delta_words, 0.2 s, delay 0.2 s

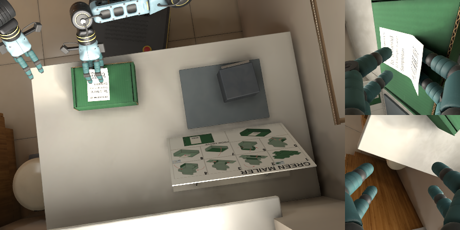R -463 1164 301, 4 91 -42, 64 -35 -68, 75, tips 18 -45 131, 19 46 131, -19 46 131, -19 -46 131. L -259 1238 279, 7 73 -68, -7 68 73, 30, tips 19 25 130, 19 -21 131, -19 -22 131, -19 24 131. Base. Camera 2134, 0 99 12, 100 0 0

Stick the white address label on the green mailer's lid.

R right 0 open 1t500500500i500500500m500500500r500500500 L up 3 near 3 tipaway 0 close 20t500491498i500517494m500518494r500485495 B500500500
